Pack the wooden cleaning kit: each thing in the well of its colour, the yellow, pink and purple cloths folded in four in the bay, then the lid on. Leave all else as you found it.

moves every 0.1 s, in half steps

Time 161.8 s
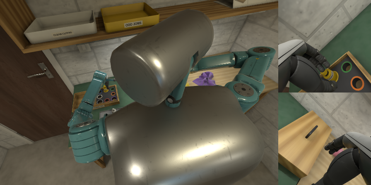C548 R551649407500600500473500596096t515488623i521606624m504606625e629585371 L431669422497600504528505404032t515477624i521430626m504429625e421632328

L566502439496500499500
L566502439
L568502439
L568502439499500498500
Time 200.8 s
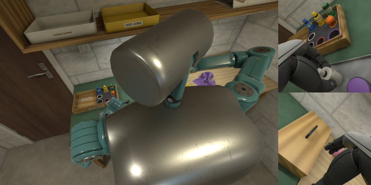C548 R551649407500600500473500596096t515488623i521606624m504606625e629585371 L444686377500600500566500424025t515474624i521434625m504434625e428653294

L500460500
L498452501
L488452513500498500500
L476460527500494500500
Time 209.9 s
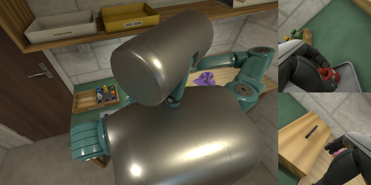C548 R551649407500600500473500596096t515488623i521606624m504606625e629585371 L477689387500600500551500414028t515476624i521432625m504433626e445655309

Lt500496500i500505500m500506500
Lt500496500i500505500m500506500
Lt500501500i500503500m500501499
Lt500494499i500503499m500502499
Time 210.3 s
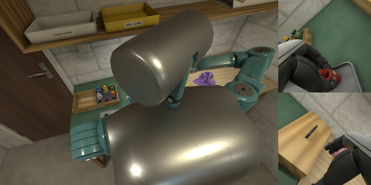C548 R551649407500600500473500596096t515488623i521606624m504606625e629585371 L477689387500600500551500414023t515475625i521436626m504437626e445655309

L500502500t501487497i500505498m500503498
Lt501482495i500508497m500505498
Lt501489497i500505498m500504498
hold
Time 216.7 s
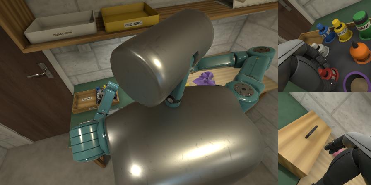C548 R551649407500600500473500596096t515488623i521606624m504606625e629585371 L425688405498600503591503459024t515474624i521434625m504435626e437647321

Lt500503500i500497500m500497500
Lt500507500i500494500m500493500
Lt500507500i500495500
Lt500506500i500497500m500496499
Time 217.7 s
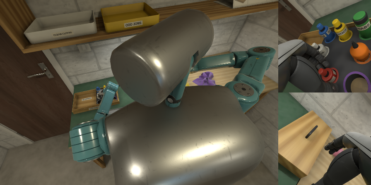C548 R551649407500600500473500596096t515488623i521606624m504606625e629585371 L426688405498600503591503459039t515482624i521428626m504428625e437647321

L500472500t500497500
L500456500t500497500
L503446497t500501500i500496500m500496500
L519454482498508499500t500506500i500493500m500493500
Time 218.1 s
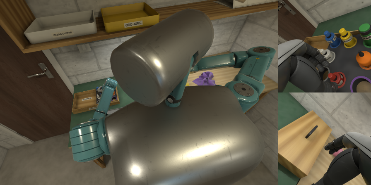C548 R551649407500600500473500596096t515488623i521606624m504606625e629585371 L426678405498600504591503458039t515480624i521426626m504426625e436646322

L538472465498518499500t500506500i500493500
L553492448498524501500
L561502442498526499500
L564508440496526499500e494520451
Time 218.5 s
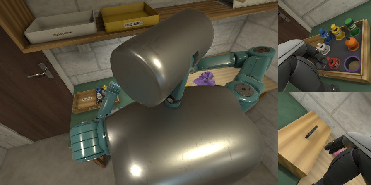C548 R551649407500600500473500596096t515488623i521606624m504606625e629585371 L438677394499600503582502442050t515485624i521421626m504421625e435650313

L564508440496526499500e493516455
L565508441496528499500e495514455
L564508440496528499500
L564508440498526499500
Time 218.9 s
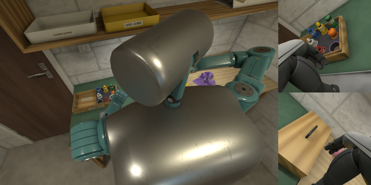C548 R551649407500600500473500596096t515488623i521606624m504606625e629585371 L452678381499600501568501427050t515486624i521421626m504421625e435653303

L561510444498526499500
L546518459498520499500
L527528476498512499500
L511534489
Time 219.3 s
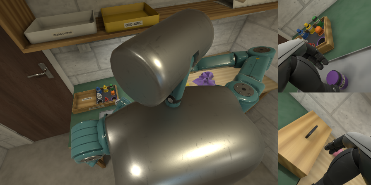C548 R551649407500600500473500596096t515488623i521606624m504606625e629585371 L461683373499600500558501419050t515486624i521421626m504421625e435655295

L503532497
L500524500
L500514500
hold
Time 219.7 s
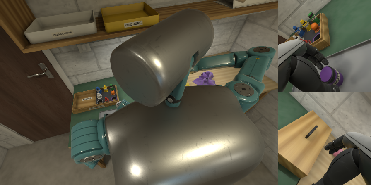C548 R551649407500600500473500596096t515488623i521606624m504606625e629585371 L461687373499600500558500419050t515486624i521421626m504421625e436656293

hold
L499500502
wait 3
Lt500494500i500505500m500505500
hold
Li500505500
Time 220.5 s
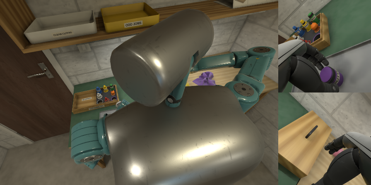C548 R551649407500600500473500596096t515488623i521606624m504606625e629585371 L461687373499600500558500419042t515482624i521424626m504424625e436656293

Lt500496500i500506500m500505500
Lt500496500i500506500
Li500506500m500505500
Lt500496500i500506500m500505500
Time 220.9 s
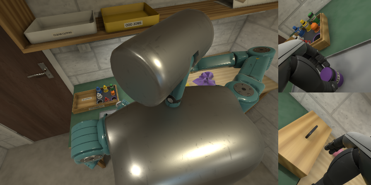C548 R551649407500600500473500596096t515488623i521606624m504606625e629585371 L461687373499600500558500419033t515478624i521430626m504429625e436656293

Lt500496500i500503500
Lt499500500m501500500
Lt500494499i500505499m501501500
Lt501488497i500509498m500503499
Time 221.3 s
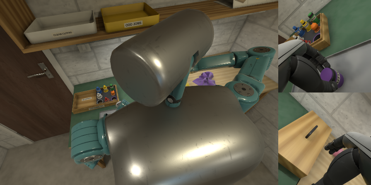C548 R551649407500600500473500596096t515488623i521606624m504606625e629585371 L461687373499600500558500419031t515478625i521432626m504431625e436656293

Lt502483496i499511497m500505498
hold
Lt501484496i499512496m500506498
hold
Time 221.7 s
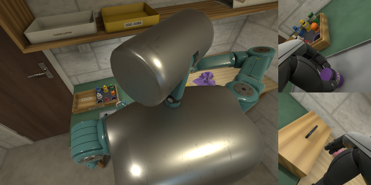C548 R551649407500600500473500596096t515488623i521606624m504606625e629585371 L461687373499600500558500419028t515476624i521433626m504432625e436656293

Li500511497
Lt502483496
L500494500
L500482500
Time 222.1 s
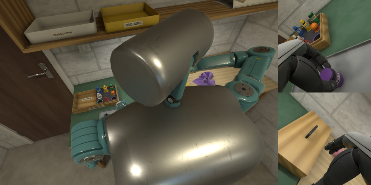C548 R551649407500600500473500596096t515488623i521606624m504606625e629585371 L461687373499600500558500419028t515476624i522434625m504432625e436656293

L500466500e494496513
L500454500e493494519
L496450507498498499500
L489452520498494499500
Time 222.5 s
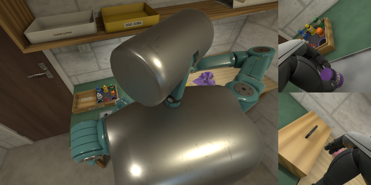C548 R551649407500600500473500596096t515488623i521606624m504606625e629585371 L461678373500600500559500419028t515476624i522434625m504432625e435655297

L480466538498488499500
L468484560499480502500
L458496572499476502500
L457500575499476502500
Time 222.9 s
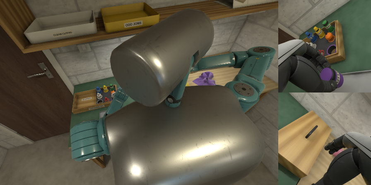C548 R551649407500600500473500596096t515488623i521606624m504606625e629585371 L454674385499600499569499428028t515476624i522434625m504432625e438653308

L457500575498476501500
L457500575499476502500e510474563
L459500576500476500500e508470562
L457500575500476500500
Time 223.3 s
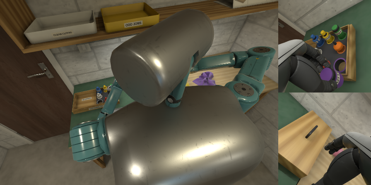C548 R551649407500600500473500596096t515488623i521606624m504606625e629585371 L445674401499600497581499441028t515476624i522434625m504432625e440647322

L465508561499480502500
L480522536501490502500
L491528516502496501500
L497520505
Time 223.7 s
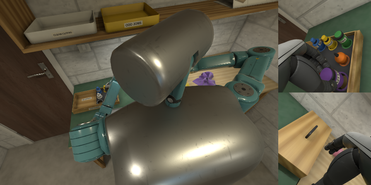C548 R551649407500600500473500596096t515488623i521606624m504606625e629585371 L439678410499600496586499449028t515476624i522434625m504432625e443643329

L499510502
hold
L501502498
hold
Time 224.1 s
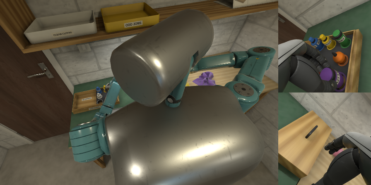C548 R551649407500600500473500596096t515488623i521606624m504606625e629585371 L439679410499600496586499449028t515476624i522434625m504432625e443643329

hold
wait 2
L498502499502500501500
hold
L499504498504500499500
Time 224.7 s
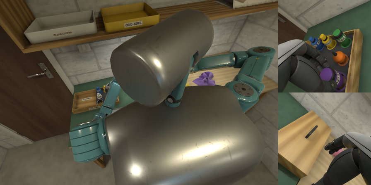C548 R551649407500600500473500596096t515488623i521606624m504606625e629585371 L439679410499600497586500449028t515476624i522434625m504432625e443644328

L501504496
L501506498502500499500
L500508500502500499500
L498512499
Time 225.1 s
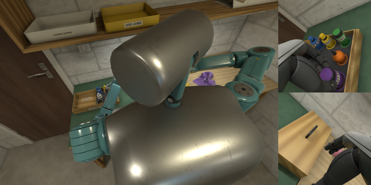C548 R551649407500600500473500596096t515488623i521606624m504606625e629585371 L439681410500600500586500449028t515476624i522434625m504432625e443645327

L501512498
L500510500
L500510500
L500510500
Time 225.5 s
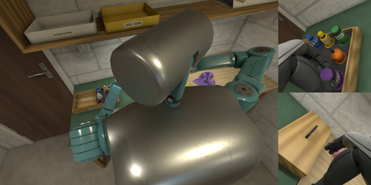C548 R551649407500600500473500596096t515488623i521606624m504606625e629585371 L439683410500600500586500449028t515476624i522434625m504432625e443645326

L500512500
L500512500
L500510500
L502510501
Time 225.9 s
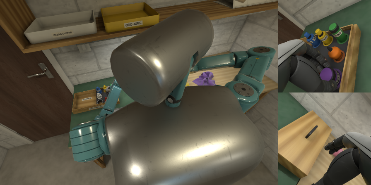C548 R551649407500600500473500596096t515488623i521606624m504606625e629585371 L439686410500600500586500449028t515476624i522434625m504432625e443646326

L502508501
L500506500t503483496i498511497
hold
hold
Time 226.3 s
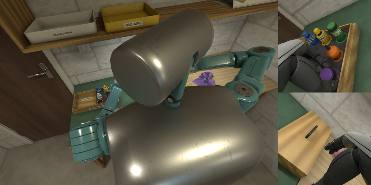C548 R551649407500600500473500596096t515488623i521606624m504606625e629585371 L439687410500600500586500449028t516476624i521433625m504432625e444646326

Lt502487497i500509498m501504499
Lt500496499i500503499m500501499
L500502500t499500500i501500500m500499500
Lt499501500i500499500m500498500
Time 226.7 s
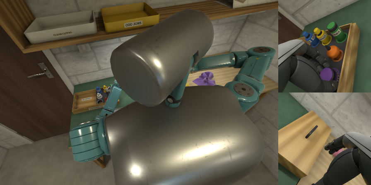C548 R551649407500600500473500596096t515488623i521606624m504606625e629585371 L439687410500600500586500449030t516477624i521433626m504432625e444646326

Lt500502500i500498500m500498500
Lt500502500i500498500m500497500
Lt500505500i500493500m500495500
Lt500506500
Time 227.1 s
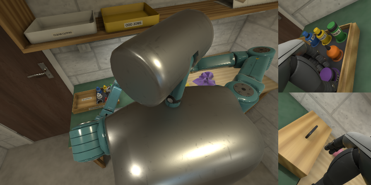C548 R551649407500600500473500596096t515488623i521606624m504606625e629585371 L439687410500600500586500449035t516479624i521429626m504428625e444646326

Li500496500
Lt500506500
hold
Lt500506500
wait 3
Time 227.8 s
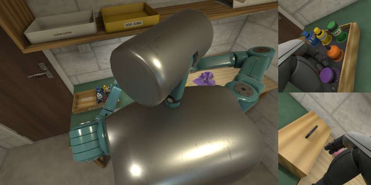C548 R551649407500600500473500596096t515488623i521606624m504606625e629585371 L439687410500600500586500449041t514482624i521425626m504425625e443646325

L502486499t501505501
L503470497t501509501i500497500m500496501
L503458488500502500500t502511501i500495500m500494501
L503456474500508500500t501506500
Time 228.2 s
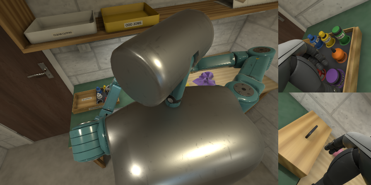C548 R551649407500600500473500596096t515488623i521606624m504606625e629585371 L439680408500600500586500448054t516491625i521422626m504421626e443646325

L506472446500516500500t500499500e468516456
L510492422500524500500t499496500e459524429
L511502412498526499500t499496500e460526417
L512504410498526499500e461520415
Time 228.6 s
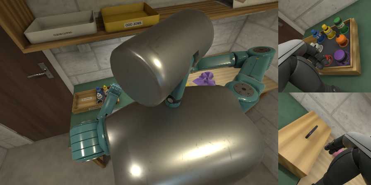C548 R551649407500600500473500596096t515488623i521606624m504606625e629585371 L442678391500600501575500434053t515488625i521420626m504420626e435650312

L512504410498528499500
L512504410500528500500
L512506410500526500500
L513506412498526499500
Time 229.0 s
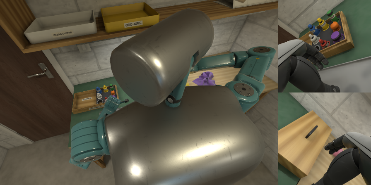C548 R551649407500600500473500596096t515488623i521606624m504606625e629585371 L445679372500600501561501420052t515488625i521420626m504420626e427652292

L510512424498524499500
L507520442498518499500
L505528466498510499500e481488462
L501530488
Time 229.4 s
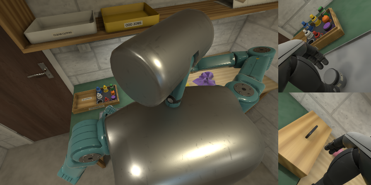C548 R551649407500600500473500596096t515488623i521606624m504606625e629585371 L446684361500600500551500414052t515488625i521420626m504420626e422649278

L501524498
L500516500
hold
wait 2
L498502501t500495500i500503500m501504500
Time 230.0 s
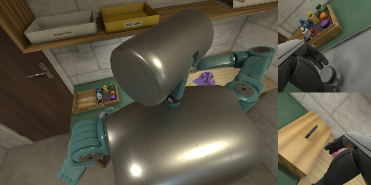C548 R551649407500600500473500596096t515488623i521606624m504606625e629585371 L446686361500600500551500414052t515488625i521420626m504420626e422649277

L498504501t500496499m501502499
L498504501t500499500m500503500
Lt500498500i500502500m500502500
Lt501493499i500505499m500504499
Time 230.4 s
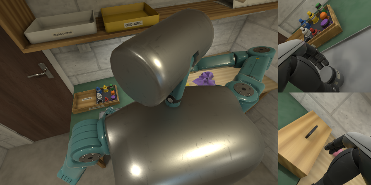C548 R551649407500600500473500596096t515488623i521606624m504606625e629585371 L446687362500600500551500414046t515485624i521423626m504423626e422649277

Lt500498500i500502500m500501500
Lt500499500i500503500m500503500
Lt500497500i500504500m500504500
Lt500496500i500506500m500505500
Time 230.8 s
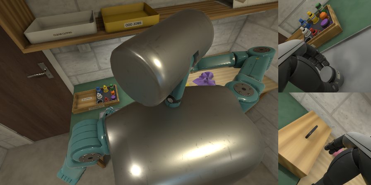C548 R551649407500600500473500596096t515488623i521606624m504606625e629585371 L446687362500600500551500414039t515481624i521427626m504427625e422649277

Lt500496500i500506500m500505500
Lt500496500i500502500m500505500
Lt500501500i500499500m500505500
Lt500497499i500503499m500501499
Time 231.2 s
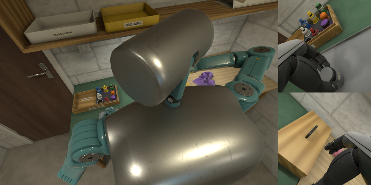C548 R551649407500600500473500596096t515488623i521606624m504606625e629585371 L446687362500600500551500414033t515479625i521430626m504431626e422649277

Lt500491498i500508498m500502499
Lt501484497i499511498m500503499
Lt501488498i499508498m500503499
hold
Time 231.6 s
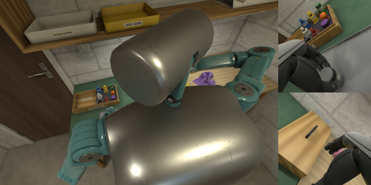C548 R551649407500600500473500596096t515488623i521606624m504606625e629585371 L446687362500600500551500414031t515478624i521432625m504431625e422649277

hold
L500488500
L499476502
L497462505
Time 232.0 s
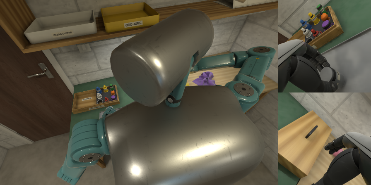C548 R551649407500600500473500596096t515488623i521606624m504606625e629585371 L446685362500600500551500414031t515478624i521432625m504431625e421649278

L493452511
L486452521t501488498i500508498m500504499
L479460532500498500500t501486497i500510498
L465474546500488500500t501484497
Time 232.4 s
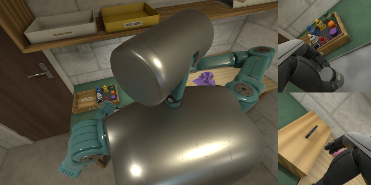C548 R551649407500600500473500596096t515488623i521606624m504606625e629585371 L443675366500600500552500414031t515478624i521432625m504431625e420648284

L453486558500478500500m500505498e503498552
L448494565500472500500e505498557
L445498566502470501500i499511497
L445500566502470501500
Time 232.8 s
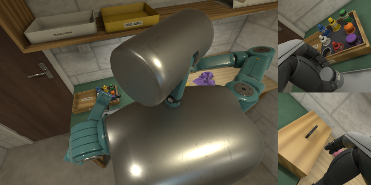C548 R551649407500600500473500596096t515488623i521606624m504606625e629585371 L432673379500600500567500426030t515477624i521432626m504431625e421648296

L447500567502470501500
L448500565500470500500
L446500564499470502500
L446500564501470502500
